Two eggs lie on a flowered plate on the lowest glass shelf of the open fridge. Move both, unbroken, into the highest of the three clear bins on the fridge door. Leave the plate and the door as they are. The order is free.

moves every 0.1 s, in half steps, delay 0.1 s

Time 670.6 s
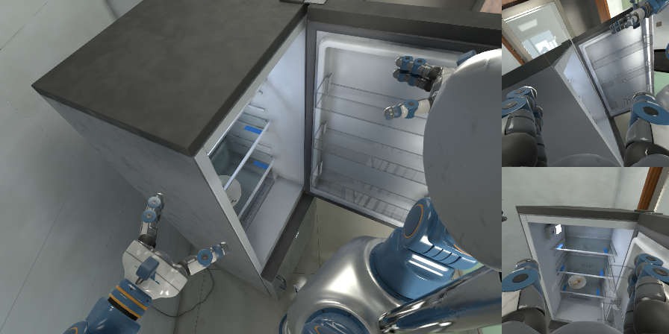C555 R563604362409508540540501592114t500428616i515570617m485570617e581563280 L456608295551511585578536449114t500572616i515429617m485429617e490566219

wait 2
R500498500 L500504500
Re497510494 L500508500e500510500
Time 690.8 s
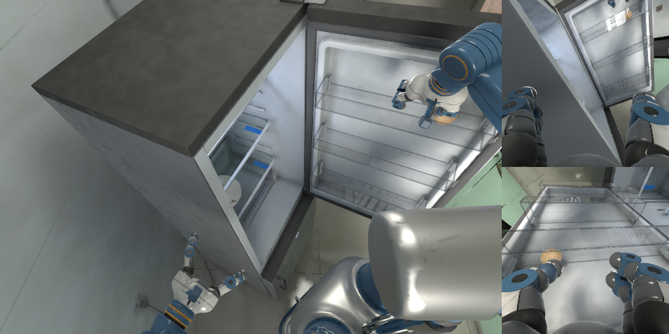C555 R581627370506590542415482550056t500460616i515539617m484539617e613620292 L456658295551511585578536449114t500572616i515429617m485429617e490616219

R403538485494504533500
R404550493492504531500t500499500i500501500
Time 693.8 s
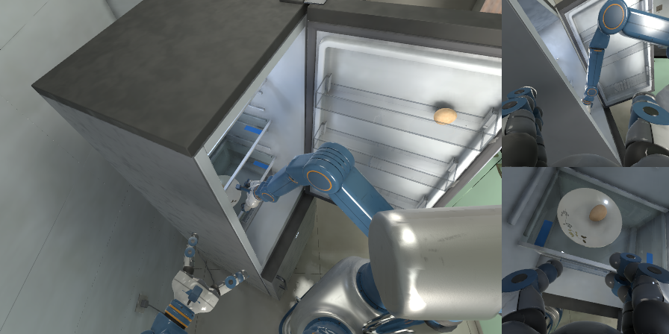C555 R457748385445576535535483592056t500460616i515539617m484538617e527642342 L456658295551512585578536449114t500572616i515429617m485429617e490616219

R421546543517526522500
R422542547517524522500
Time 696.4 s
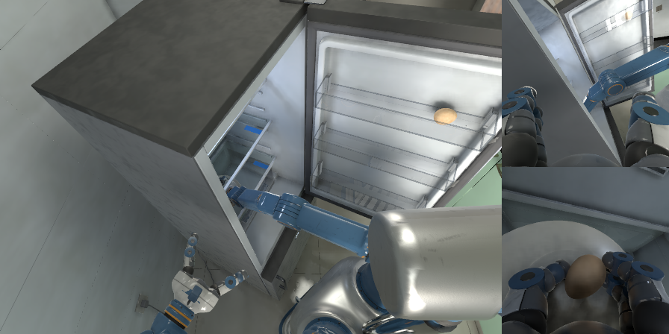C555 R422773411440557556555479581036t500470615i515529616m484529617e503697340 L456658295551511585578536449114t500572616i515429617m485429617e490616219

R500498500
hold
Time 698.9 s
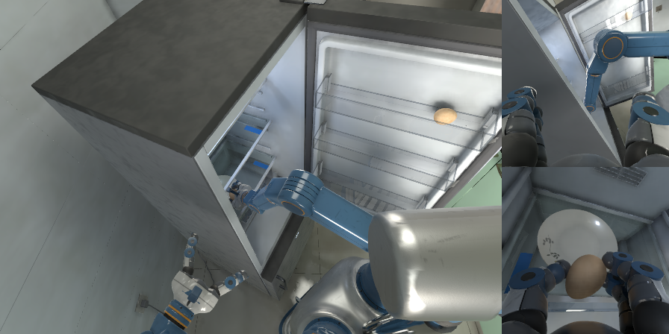C555 R446754390441564549547478586036t500471615i515530617m484529617e511655335 L456658295551511585578536449114t500572616i515429617m485429617e490616219

R582440461489474475500
R580436467489472475500
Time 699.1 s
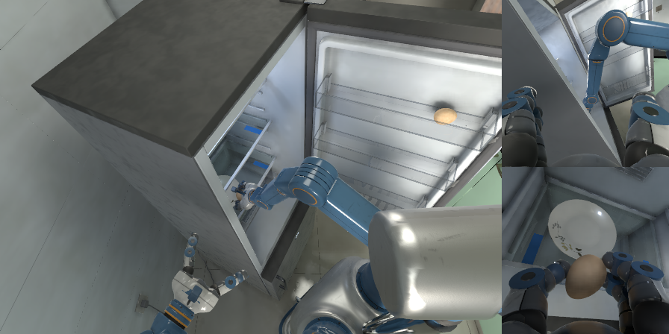C555 R455748385443571542538477590036t500471615i515530617m484529617e519645337 L456658295551511585578536449114t500572616i515429617m485429617e490616219

R579430471491472477500
R578426477493474479500
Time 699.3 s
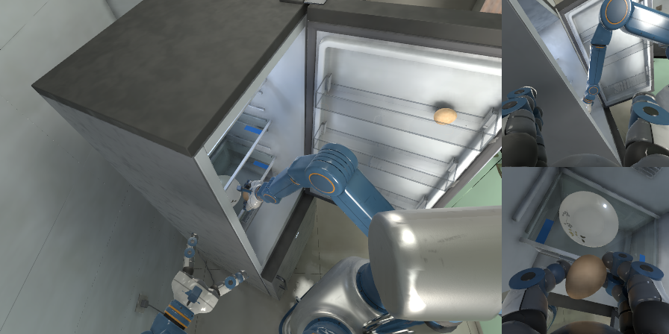C555 R463742381446578533526478594036t500471615i515530617m484529617e530637339 L456658295551511585578536449114t500572616i515429617m485429617e490616219

R574422482497474478500
R571418484501472480500
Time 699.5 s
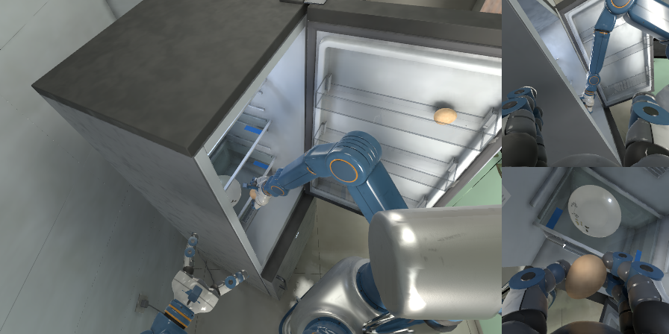C555 R472734379449582526515479597036t500471615i515530617m484529617e542630340 L456658295551511585578536449114t500572616i515429617m485429617e490616219

R569416487504472483500
R569416491504474483500
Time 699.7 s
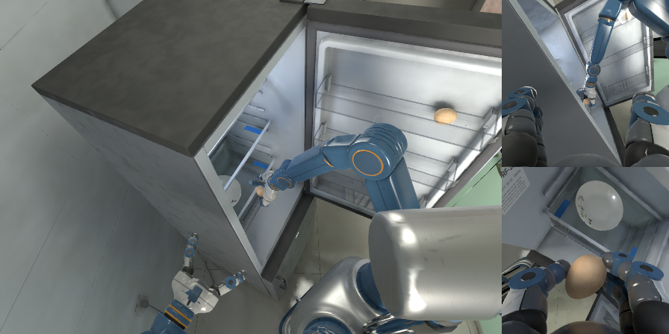C555 R479725377453586521503477597036t500471615i515530617m484529617e553624339 L456658295551511585578536449114t500572616i515429617m485429617e490616219

R568414493508474483500
R566412493510474485500
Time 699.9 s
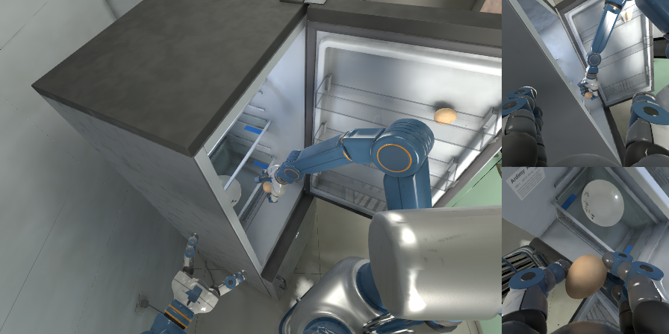C555 R487716376456588518492476597036t500471615i515530617m484529617e564621336 L456658295551511585578536449114t500572616i515429617m485429617e490616219

R564410495512474486500t500504499i498496499m502495498
R562410498512476486500
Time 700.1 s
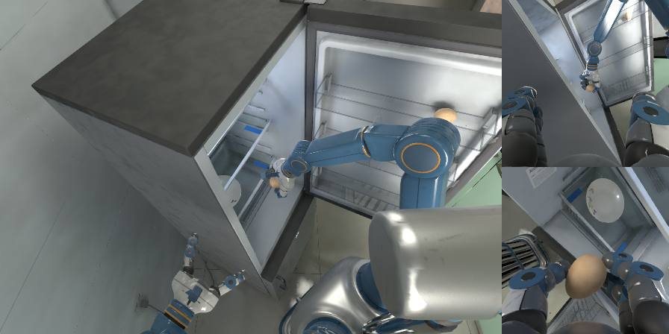C555 R494706375459590518481473594036t500471615i515530617m484529617e574618332 L456658295551511585578536449114t500572616i515429617m485429617e490616219

R562410498514476486500
R562410498516476486500
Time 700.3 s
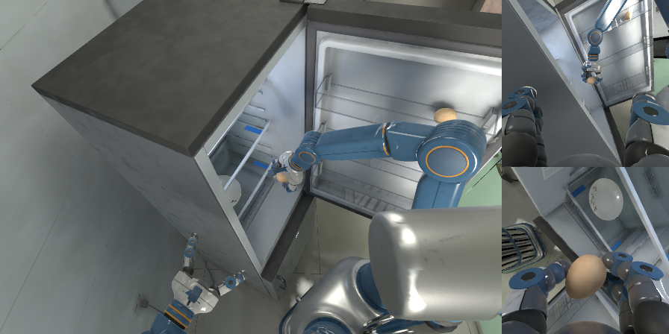C555 R500697374462590519471469591036t500471615i515529617m484529617e582616328 L456658295551511585578536449114t500572616i515429617m485429617e490616219

R561408500516478486500
R561408500516480486500
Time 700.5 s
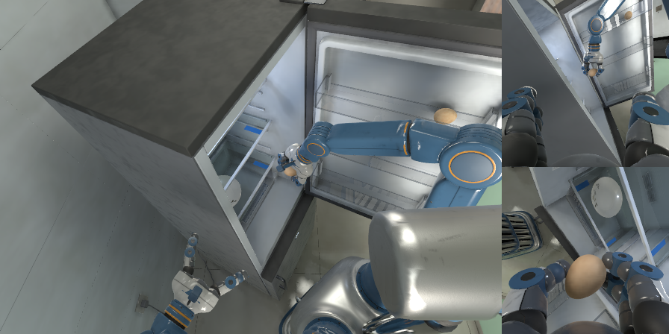C555 R507687374464591521462465586036t500470615i515529617m484529617e590616324 L456658295551511585578536449114t500572616i515429617m485429617e490616219

R563408500518480483500
R563408500518480483500
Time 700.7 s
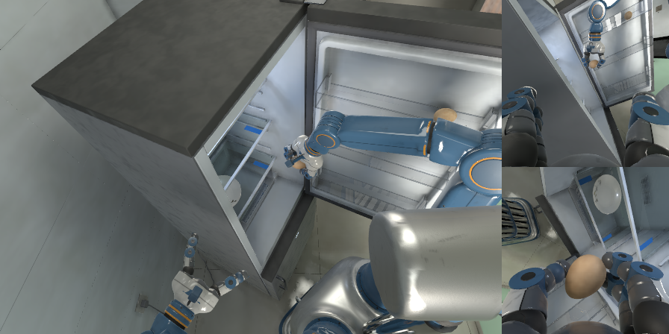C555 R514677374467591524453462580036t500470615i515529617m484529617e596616320 L456658295551511585578536449114t500572616i515429617m485429617e490616219

R563410502518480481500
R563410502518482481500
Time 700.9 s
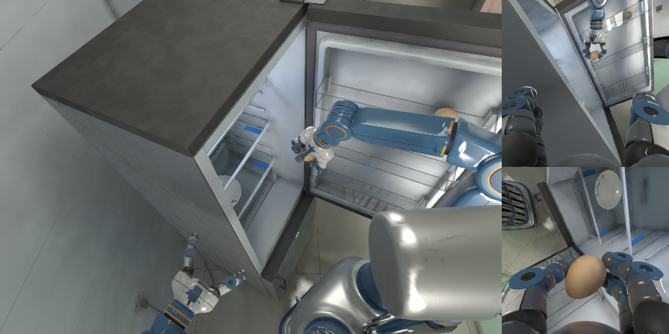C555 R521667374470591528445460573036t500470615i515529617m484529617e601617316 L456658295551511585578536449114t500572616i515429617m485429617e490616219

R563410502517484479500
R565412503517484478500
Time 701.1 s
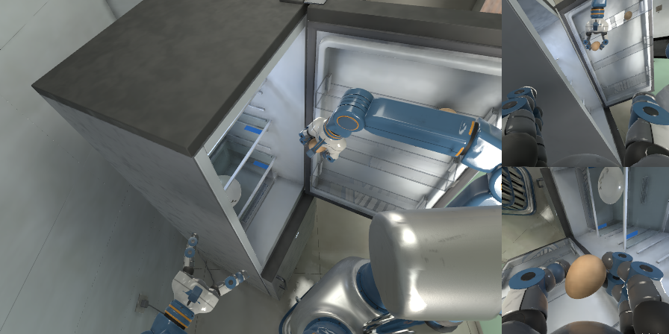C555 R527658374474591532437459566036t500470615i515529617m484529617e605618314 L456658295551511585578536449114t500572616i515429617m485429617e490616219

R567414505517486476500
R570414507517488476500
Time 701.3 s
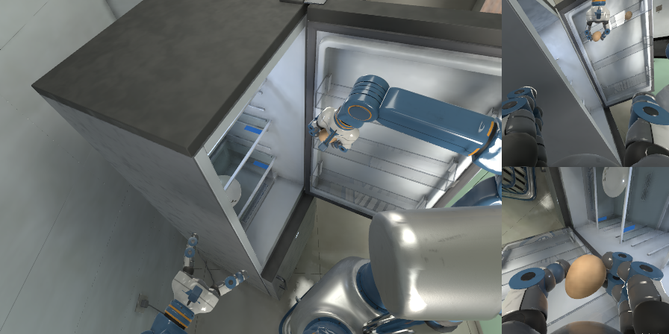C555 R534648374480591537430460560036t500470615i515529617m484529617e608618312 L456658295551511585578536449114t500572616i515429617m485429617e490616219

R574416508515488474500
R576422512514490472500
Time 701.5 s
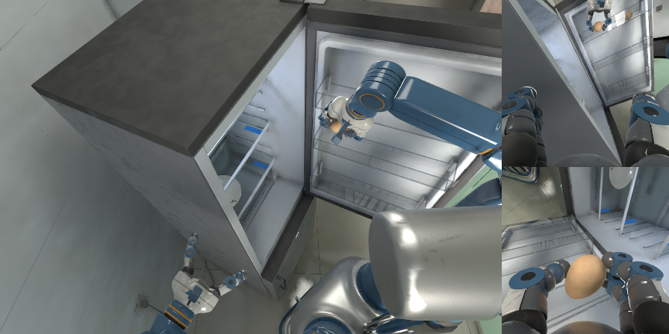C555 R542639375486590542424463554036t500470615i515529617m484529617e609619311 L456658295551511585578536449114t500572616i515429617m485429617e490616219

R581430517512494468500
R586440525510496466500
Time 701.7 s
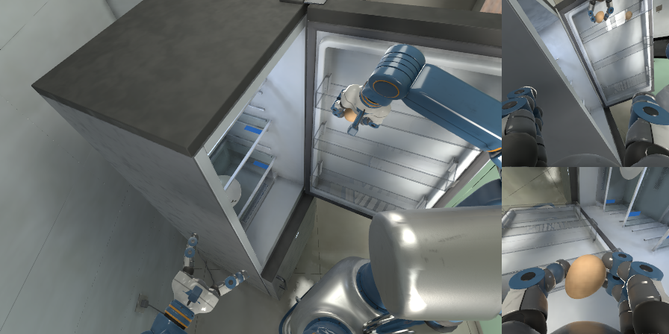C555 R550631376493589546418468548036t500470615i515529617m484529617e609619311 L456658295551511585578536449114t500572616i515429617m485429617e490616219

R589460532505498465500
R590484540497504464500
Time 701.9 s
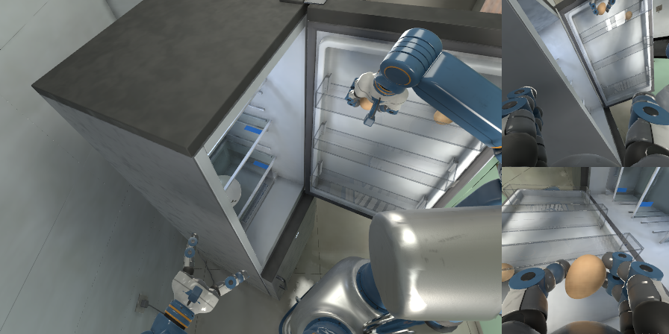C555 R559624378502587549414477546036t500470615i515529617m484529617e609619311 L456658295551511585578536449114t500572616i515429617m485429617e490616219

R581510544488508471500
R560538540481508482500
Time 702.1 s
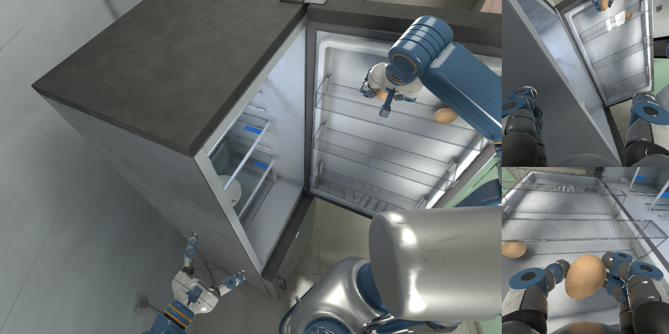C555 R569622382514586548412488546036t500470615i515529617m484529617e608618312 L456658295551511585578536449114t500572616i515429617m485429617e490616219

R538556531479506495500
R521564517479502507500
